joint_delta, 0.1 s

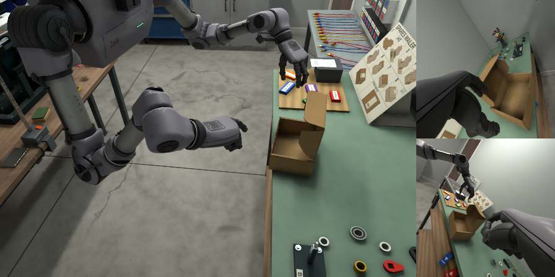R joints 6 10 136 53 -93 -27, 437 -145 1136, 19 29 -94, 51 79 35, 0, tips 33 78 94, 26 110 121, 5 40 64, -11 38 59, -27 37 54. L joints 5 36 117 55 -72 -16, 499 327 1072, 12 -10 -99, -81 57 -15, 67, tips 16 -8 125, 25 -91 125, 5 -89 125, -11 -40 66, -27 -38 60. Torso joints 597. Base. Camera 635 -651 1660, -33 66 -67, 91 41 -5

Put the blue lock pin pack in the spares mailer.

R500499500498499499500t500500500i500500500m500500500r500500500l500500500 L454573460536582502493t500498500i499505500m500505500r500500500l500500500 B500500500
